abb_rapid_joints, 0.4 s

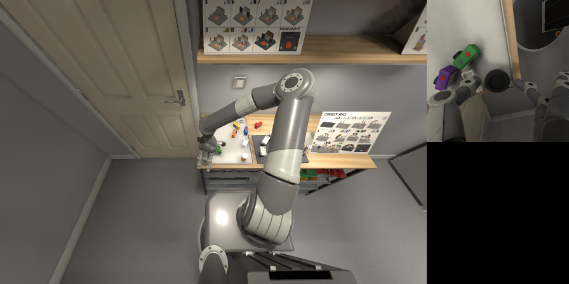R joints 24 58 56 121 124 -55 110, 459 181 74, -4 1 -100, -96 28 4, 70, tips 0 -48 176, 30 122 159, 0 45 178, -30 122 159. Torso joints 880. Base. Camera 11 155 896, 55 -1 -84, -1 -100 0
MoveAbsJ [23.7,58.4,55.8,121.0,123.6,-54.9,109.6], vmax, fine, tool0;
g_MoveTo 69.7;
Set_thumb [0.0,-47.8,176.0];
Set_index [30.3,122.0,159.4];
Set_middle [0.0,45.3,177.7];
Set_ring [-30.3,122.1,159.4];
Set_torso [880.2];
Set_base [0.0,0.0,0.0];

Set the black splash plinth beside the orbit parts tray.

MoveAbsJ [23.3,58.8,55.3,120.9,122.8,-54.5,109.9], vmax, fine, tool0;
g_MoveTo 70.1;
Set_thumb [0.0,-47.6,175.9];
Set_index [30.3,125.5,156.2];
Set_middle [0.0,45.8,177.8];
Set_ring [-30.3,124.5,157.1];
